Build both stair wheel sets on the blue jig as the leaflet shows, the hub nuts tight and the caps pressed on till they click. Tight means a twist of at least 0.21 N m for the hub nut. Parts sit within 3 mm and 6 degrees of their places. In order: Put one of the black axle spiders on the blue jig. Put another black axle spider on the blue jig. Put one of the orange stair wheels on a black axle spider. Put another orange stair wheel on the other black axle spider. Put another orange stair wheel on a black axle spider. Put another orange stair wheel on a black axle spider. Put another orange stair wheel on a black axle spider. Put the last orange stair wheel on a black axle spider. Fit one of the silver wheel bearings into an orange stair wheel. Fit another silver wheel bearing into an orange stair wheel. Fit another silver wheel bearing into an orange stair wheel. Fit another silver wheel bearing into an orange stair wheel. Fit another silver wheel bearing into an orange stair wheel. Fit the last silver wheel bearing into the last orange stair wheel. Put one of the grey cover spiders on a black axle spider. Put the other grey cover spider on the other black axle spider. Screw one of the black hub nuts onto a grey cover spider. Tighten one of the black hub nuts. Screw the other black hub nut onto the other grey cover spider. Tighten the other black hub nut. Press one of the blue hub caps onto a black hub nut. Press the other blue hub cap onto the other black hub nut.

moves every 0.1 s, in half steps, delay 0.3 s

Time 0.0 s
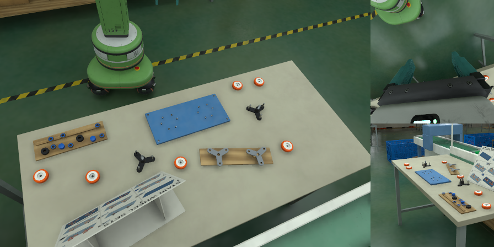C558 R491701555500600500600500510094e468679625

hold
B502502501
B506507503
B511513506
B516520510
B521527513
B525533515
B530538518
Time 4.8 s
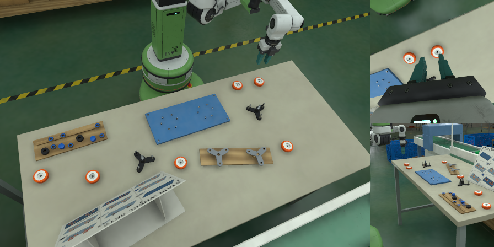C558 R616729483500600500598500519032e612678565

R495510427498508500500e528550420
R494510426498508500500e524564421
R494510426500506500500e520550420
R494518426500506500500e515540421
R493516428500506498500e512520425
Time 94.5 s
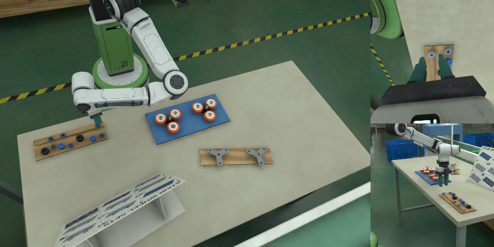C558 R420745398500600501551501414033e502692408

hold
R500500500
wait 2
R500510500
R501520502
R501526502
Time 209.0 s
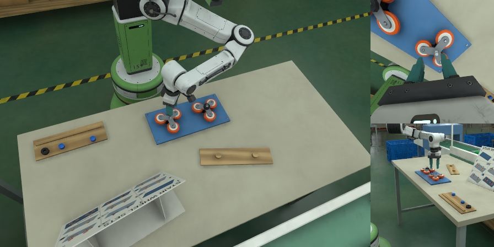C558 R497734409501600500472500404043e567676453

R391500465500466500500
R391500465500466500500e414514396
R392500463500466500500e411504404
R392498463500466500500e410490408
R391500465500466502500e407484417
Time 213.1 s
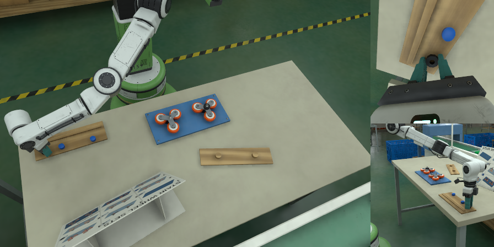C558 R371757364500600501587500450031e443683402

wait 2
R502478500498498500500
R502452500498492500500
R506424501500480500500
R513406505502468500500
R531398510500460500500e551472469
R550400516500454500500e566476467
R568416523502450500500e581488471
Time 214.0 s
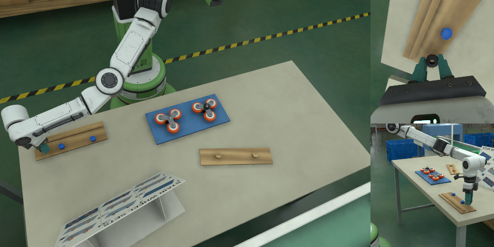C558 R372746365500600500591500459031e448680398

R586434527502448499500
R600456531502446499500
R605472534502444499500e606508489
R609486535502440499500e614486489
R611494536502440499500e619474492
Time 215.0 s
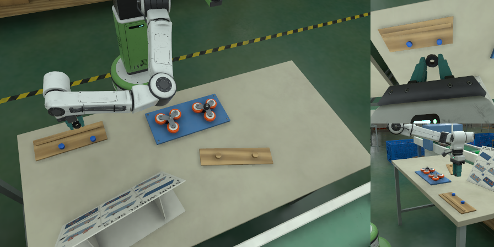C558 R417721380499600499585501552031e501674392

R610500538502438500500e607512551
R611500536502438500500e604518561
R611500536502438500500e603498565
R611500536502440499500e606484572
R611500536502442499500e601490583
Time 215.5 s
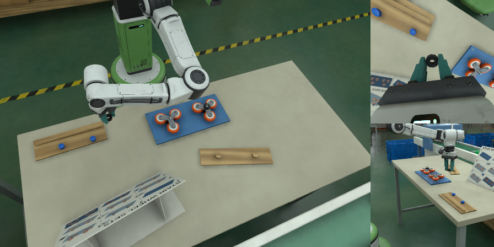C558 R445721389500600499544501590031e529675404

R609500535500444500500e592504595
R608502537500446500500e586506604
R609504535500450498500e581506613
R609510533502452499500e569508620
R601522533502456500500e556512623
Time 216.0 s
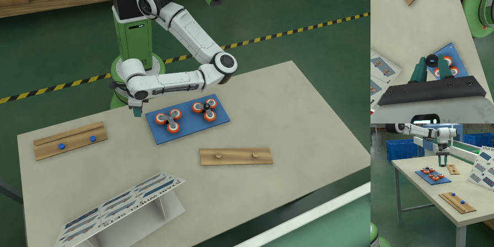C558 R474721399499600499492501600031e555674428

R587536530500462500500
R555542518500474498500
R525544508500484498500
R508532502
R502516500
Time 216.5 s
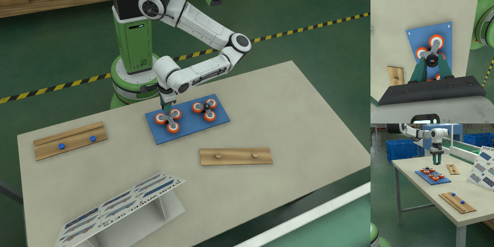C558 R501728408500600500453500588031e567678457

R500506500
hold
R500500500
hold
hold
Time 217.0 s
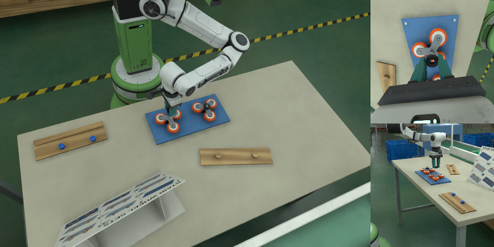C558 R502733408500600500450500587031e567681459

R500516500
R502530500
R502538500
R500538500e498514510
R498532501e499510506
R500524500
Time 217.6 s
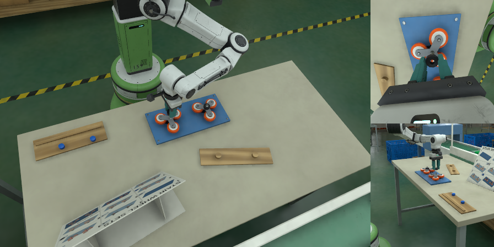C558 R502740408500600500450500587031e566684460

R500522500
R500522500
R500514502
hold
R500502500
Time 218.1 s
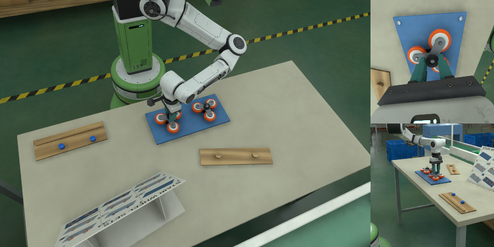C558 R502746408500600500450500587031e565687461

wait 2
R500502500500534500500
R500502500500570500500e512462484
R500502500500596500500
R500502500500608500500e513444472
R500502500500612500500
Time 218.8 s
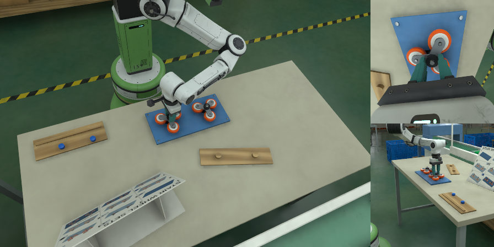C558 R502746408500600500465500593031e566683460

R500502500500614500500e507446471
R500502500500614500500
R500502502500614500500e504448474
R500502502500614500500
R500502500498614500500
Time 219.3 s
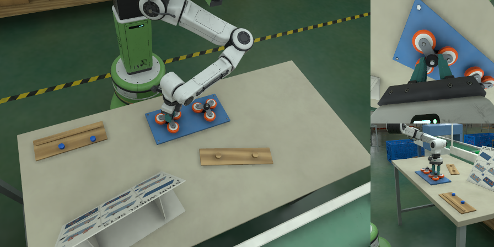C558 R502747408500600500557500582031e569670453

R500502500498614500500e499482489
R500502500500614500500e500502500
R500502500500614500500e498504500
R500502500500614500500e500502500
R500502500500614500500e499500498
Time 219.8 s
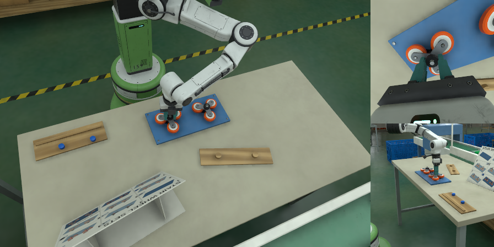C558 R502747408500600500600500494031e569662449

R502502500500614500500e500500500
R502502500500614500500e499498498
R502502500498614500500e499506504
R500502500498614500500e497500497
R500502500500612500500e500502500
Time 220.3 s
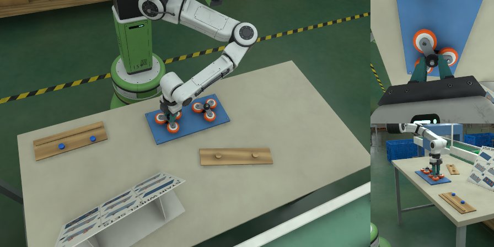C558 R502747408500600500546500411031e569662449

R500502498500612500500e499496496
R500502498498614500500e501502502
R500502498498614500500e500500500
R500502498498614500500e498508501
R500502498500614500500e500504500
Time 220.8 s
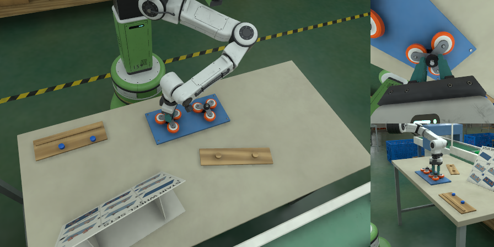C558 R502747409500600500448500414031e569662449

R500502498500614500500e501504502
R500502498498612500500e499492496
R500502498498610500500e501490496
R500502498500602500500e499496496
R499502498500586500500e502502500
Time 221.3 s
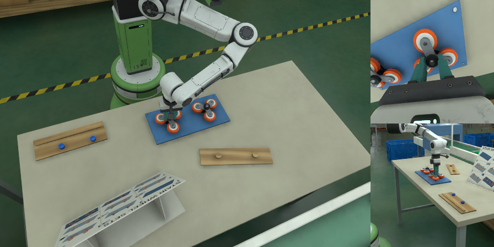C558 R502747409500600500400500500031e569661449

R499502498500552500500
R498502500500520500500
hold
R500502500
hold
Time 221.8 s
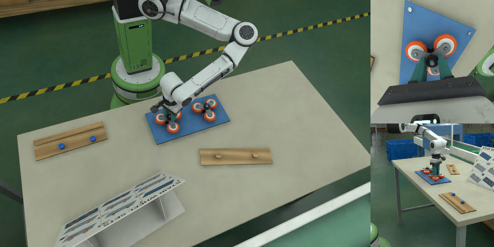C558 R502747408500600500424500565030e568660448

R500502500500500500515
R500502500500500500510
hold
hold
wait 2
R498498500500482500500
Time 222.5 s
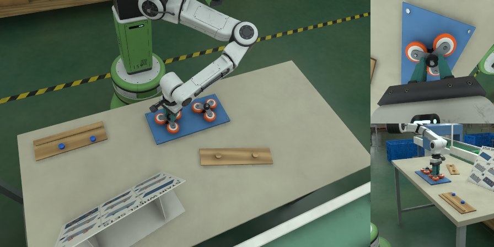C558 R502747408500600500425500566039e568660448

R498498500500450500500
R500498500500420500500
R500500500500400500500
R500500500500392500500
R500500500500390500500
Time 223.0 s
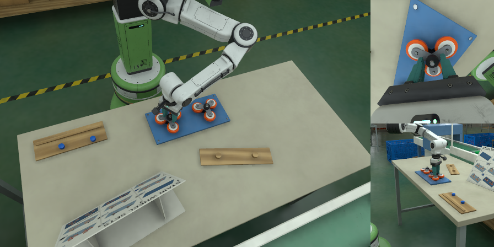C558 R502747408500600500405500530040e569664450

R500500500500390500500
R500500500500390498500e491558527
R500500500500390498500
R500500502500390500500
R500500502500388500500
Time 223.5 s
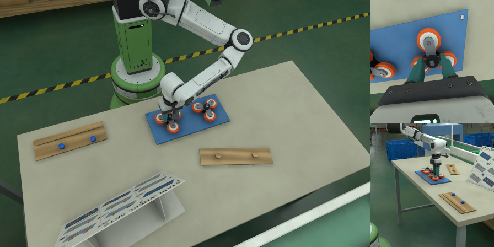C558 R502747408500600500418500443040e567678457

R500498500500388498500
R500500500500390498500
R500500500500390500500e479546519
R500500500500390500500e487526511
R500500500500390500500e496506501
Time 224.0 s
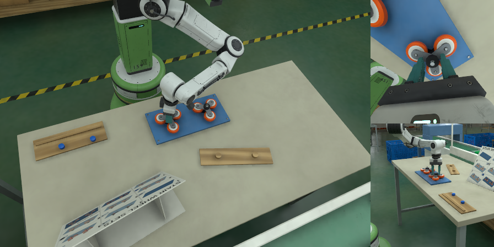C558 R502747408500600500504500400040e562693464

R498500500500390500500e501496496
R500498502500390500500e501496496
R500498502500390500500e498500500
R500500500500390500500e500498498
R500500500500388500500e498502500
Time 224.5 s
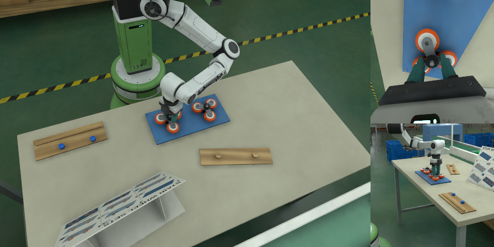C558 R502747408500600500591500459040e561696466

R500500500502388500500e496508501
R500498500500390500500e498504501
R500498500500390500500e502494499
R500500500500396500500e502496499
R500500500500406500500e502496499
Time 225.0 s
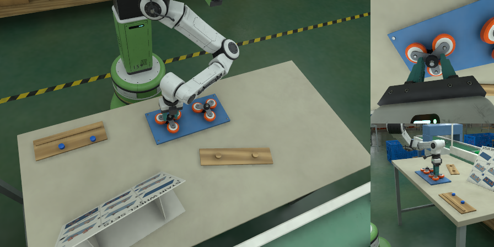C558 R502747408500600500588500547040e560697466

R498500500500432500500
R498498500500466500500
R500500500
hold
R500500500500502500460
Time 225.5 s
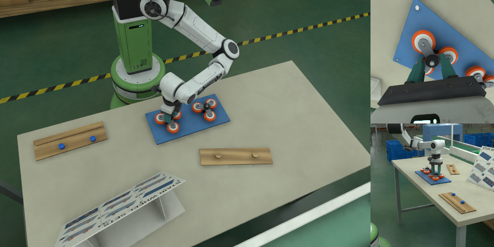C558 R501747408500600500538500593040e560697466

hold
hold
hold
hold
hold
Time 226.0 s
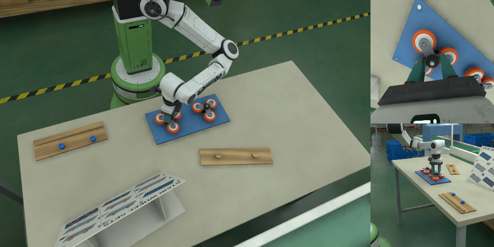C558 R502747408500600500538500592035e560697466

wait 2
R500498502500532500500e513476491
R500500502500568500500
R500500500500594500500
R500500500500606500500
R500500500500610500500e521438472
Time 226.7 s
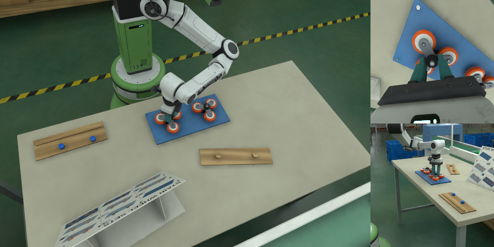C558 R502747408500600500552500585031e562693464

R500500500500610500500
R500500500500610500500
R500500500500610500500
R502500500500612500500e509444473
R502500500500612500500
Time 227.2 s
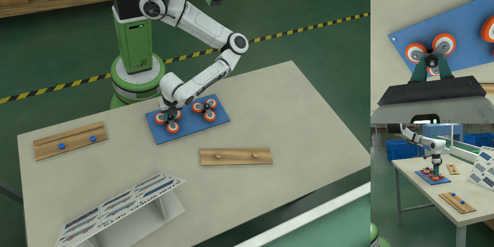C558 R501747408500600500600500496031e567679458

R502500500500610500500
R500500500500610500500e500452473
R500500500500610500500
R500500500500612500500e499478487
R502500500500612500500
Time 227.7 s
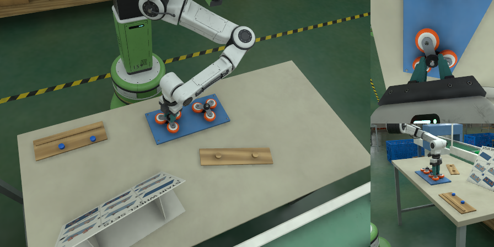C558 R502747408500600500559500419031e569665451

R502500500500610500500e498502500
R500500500500610498500e500506500
R500500500500610500500e499512504
R500500500500612500500e500500500
R500500500498612500500e498502500
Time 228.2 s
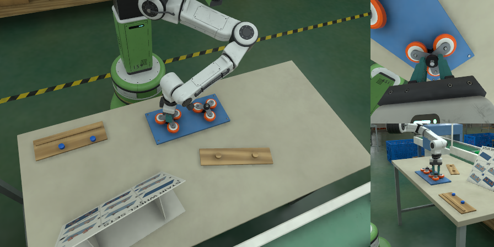C558 R502747408500600500463500407031e568662449

R500500498500612500500e499494496
R500500498500610500500e500500500
R500500500500610500500e502498500
R500500500500610500500e500502500
R500500500500600500500
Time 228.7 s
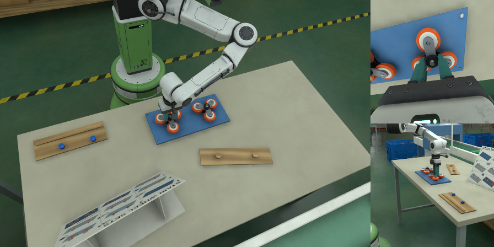C558 R502747408500600500402500483031e568662449

R500500500500584500500e499494496
R500500500500552500500
hold
hold
hold
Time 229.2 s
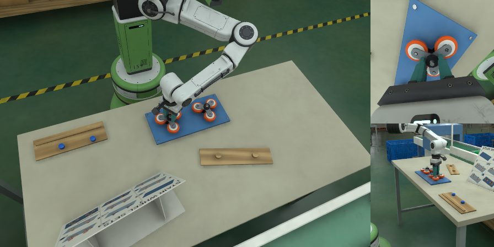C558 R502747408500600500424500565031e568661448

R500500500500500500515
R500500500500500500509
hold
hold
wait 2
R500500502500482500500
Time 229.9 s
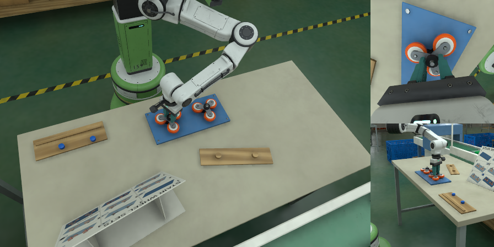C558 R502747408500600500425500566039e568661448

R500500502500450500500
R498498500500420500500
R498498500500402500500
R500500500500394500500
R500500500500390500500
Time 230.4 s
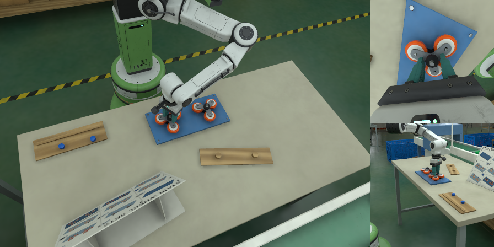C558 R502748408500600500412500547040e569665450

R500500500500388498500
R500500500500390498500
R500500500500390500500
R500500500500390500500
R500500500500390500500e481562528
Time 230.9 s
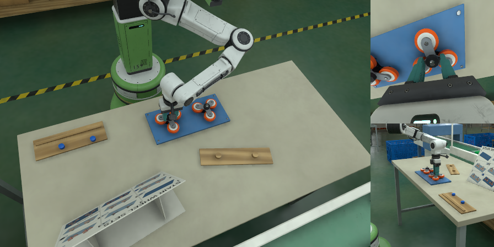C558 R502747408500600500412500453040e567678457

R500500500500390498500
R500498502500390498500
R500498500500390498500e479546519
R500500500500390500500e487526511
R500500500500390500500e497504503
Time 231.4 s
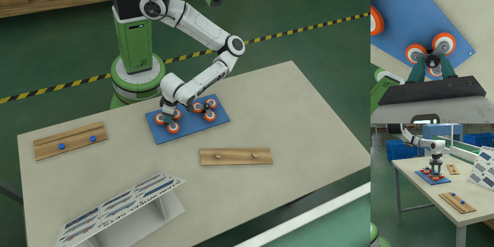C558 R502747408500600500492500400040e562693464

R500500502500390500500e498504501
R500500502500390500500e497506503
R500500500500390500500e498504500
R500498500500390500500e501494496
R500498500500388500500e501496496
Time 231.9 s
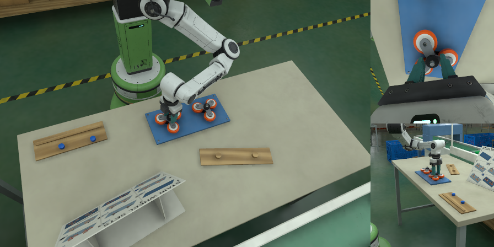C558 R502747408500600500580500440040e560697466

R500500500500388500500e498500500
R498500500500390500500e500500498
R500500500500390500500e503494497
R500500500500396500500e498506501
R500498500500406500500e498502501
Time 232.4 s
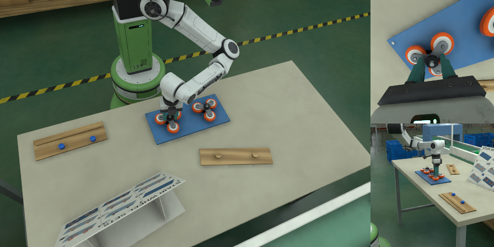C558 R502747408500600500589500545040e561697466

R498498500500432500500e500500500
R500500500500468500500
hold
hold
R500498500500500500460
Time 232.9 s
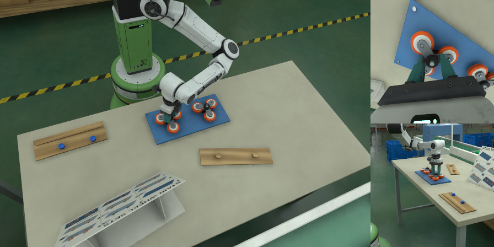C558 R502747408500600500541500591040e560697466

hold
hold
hold
hold
hold
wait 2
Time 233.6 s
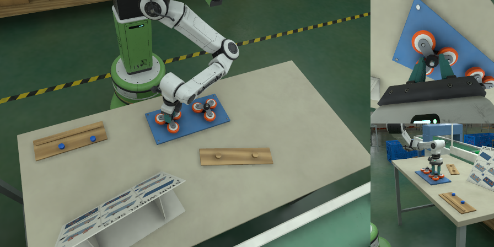C558 R502747408500600500540500592030e560697466

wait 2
R500500500500534500500
R500500500500568500500
R500500500500592500500e524446477
R500500500500604500500
R500500500500610500500
